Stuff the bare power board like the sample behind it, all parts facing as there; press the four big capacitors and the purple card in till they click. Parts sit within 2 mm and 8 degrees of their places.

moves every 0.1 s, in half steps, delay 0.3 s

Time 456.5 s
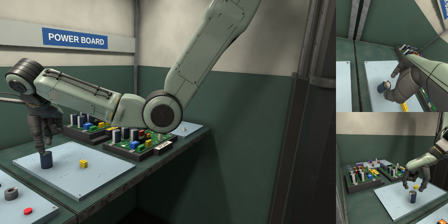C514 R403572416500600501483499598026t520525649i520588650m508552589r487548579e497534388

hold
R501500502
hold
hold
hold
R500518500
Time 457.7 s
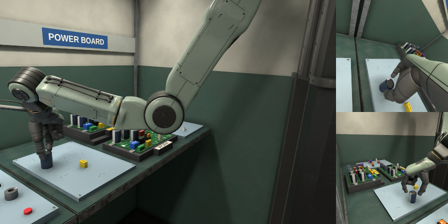C514 R403578416500600500482500598025t520526649i520588650m508552589r487548579e498535389

Rt500504500i501496500
Rt500499500i500496500
Rt502519495i503482495m500500499r500500499
Rt504538486i506464486m500500496r500500496
Rt507553474i510452475
Rt507551475m500500496r500500496
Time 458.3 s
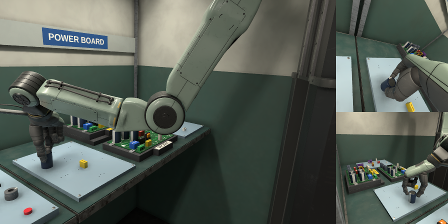C514 R403580416500600500482500598017t519531649i520582650m508552589r487548579e498535389

Rt509551475i506450473m500500496r500500497
Rm500500496r500500497
R499498498t508549475m500500496r500501497
hold
Rt508548476m500500496r500501497
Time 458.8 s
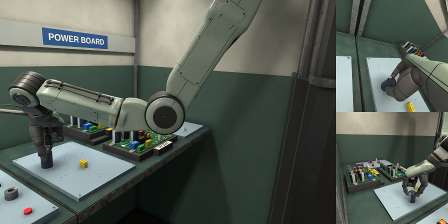C514 R403580416500600500482500598012t519535648i521581650m508553583r487548574e498535389

hold
Rt508547476i511447472m500501497r500501497
R501488502
R501466502
R507454507500492500500r499501499
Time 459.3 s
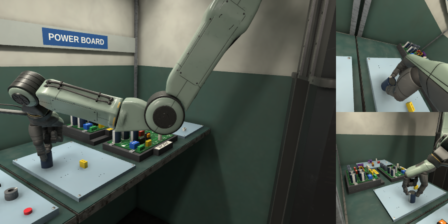C514 R403580416500600500482500598012t519537648i520583650m508553577r487550570e498535388

R520462515500476500500
R538474525500466500500
R551482533500464500500
R556486540500464500500
R554490541500464500500
